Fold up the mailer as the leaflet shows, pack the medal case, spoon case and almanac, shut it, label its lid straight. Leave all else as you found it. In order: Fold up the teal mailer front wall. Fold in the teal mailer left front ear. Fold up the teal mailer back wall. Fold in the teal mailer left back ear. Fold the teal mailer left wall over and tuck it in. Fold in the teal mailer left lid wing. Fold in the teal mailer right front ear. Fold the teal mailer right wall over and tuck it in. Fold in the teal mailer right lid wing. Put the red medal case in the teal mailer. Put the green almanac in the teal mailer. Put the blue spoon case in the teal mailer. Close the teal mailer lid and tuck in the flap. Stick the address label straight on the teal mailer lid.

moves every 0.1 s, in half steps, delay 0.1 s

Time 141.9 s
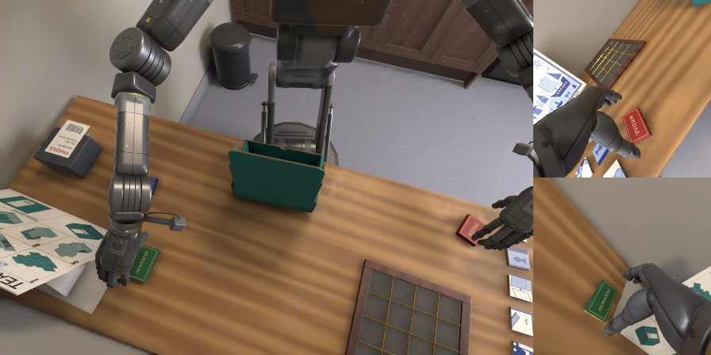C566 R423676272479598507471500404096t515488623i521605624m504606625r487607622l472604602e434615370 L647677296500600500565500576096t515512623i521394624m503394625r487393622l473398603e660622389

R499498503
hold
hold
hold
hold
hold
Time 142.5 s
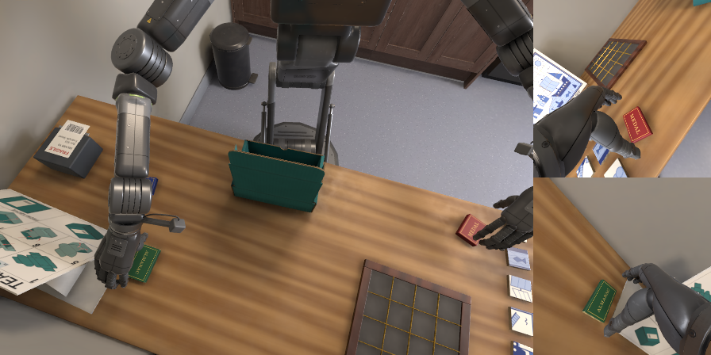C566 R423676271478597507471500404096t515488623i521605624m504606625r487607622l472604602e434615370 L648677296500600500565500576096t515512623i521394624m503394625r487393622l473397603e660622389

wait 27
R499508503 L499500503r500501500
R501518502500502500500 L499506503t500498501i500502501m501502500r500502500l499500500
R503530501 L497512503r500502500
R503534501 L497516503500502500500t500496502m500502500r500502500l500501501
R501536504 L497520503t500497501i500502501m500503500r500503500
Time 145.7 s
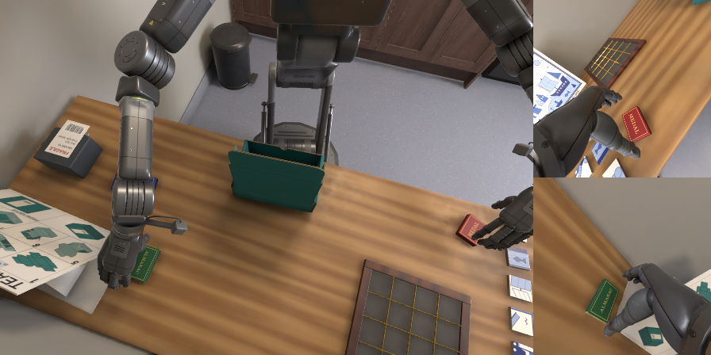C566 R423680271478597507470500405096t515488623i521605624m504606625r487607622l472604602e436617369 L647678296500600500565500576096t515511623i521396625m504395625r487395622l472398604e660622389

R501530504t500501500i500499500m500499500r501499500l500499500 L497524503t500496501i500504501m500502500r500502500l500502501
R499528503 L497528503t500498501i500502501m500499500r500504500
R499526503t500502501m500498500r500498500l500499500 L497532503t500494501i500501500m500501500r500504500l500502501
R499522503i500502499 L499536503t500497500i500499499m500505500
R499516503i500503499r500499500 L499536503499502498500i500499499m500505500r500503500l500501501
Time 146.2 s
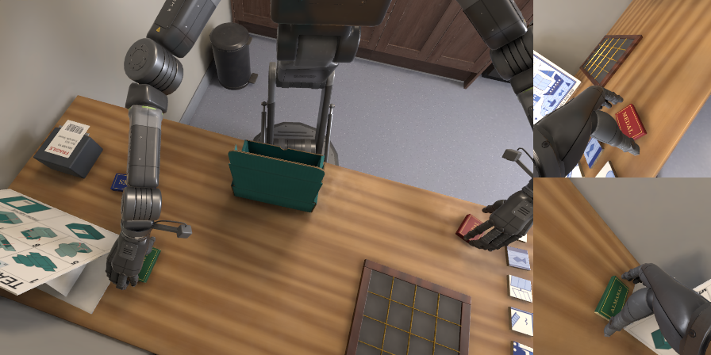C566 R423689272478597507470500405096t515489623i521600626m504605625r488605622l472603602e440620368 L647686297500600500566500575091t515506625i521402627m504397625r487400622l472400605e657625389

R501510502m500499500l500501500 L498528501m500505500
R501508502 L499516503i500496498l500502501
Rl500499501 Li500496498
L499500503t500500499i500496498
Lt500498501i500494499m500501500
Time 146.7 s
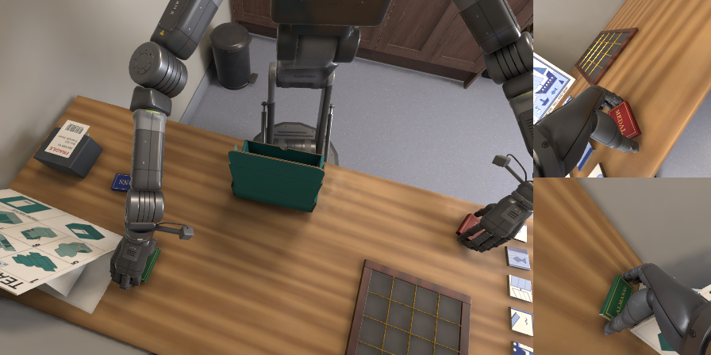C566 R423692271478597507470500405096t515490624i521601626m504604625r488605622l472604603e442621367 L647692297500600500567500575084t515503625i521405627m504404625r488403622l472403606e655628388

Rt500507501i500499500m500495500r500496500l500498501 Lt500493501i500497499m500503500r500503500l500502501
Rl500497502 Lt500486501i500502500m500505500
Rt500506500i500500499m500495500r500496500 Lt500485501i500506501m500505500
Rt500499500i500506498m500495500r500496500l500497501 Lt500488500i500506501m500505500r500502500l500502501
Rm500495500r500496500l500496502 Lm500506500r500503500
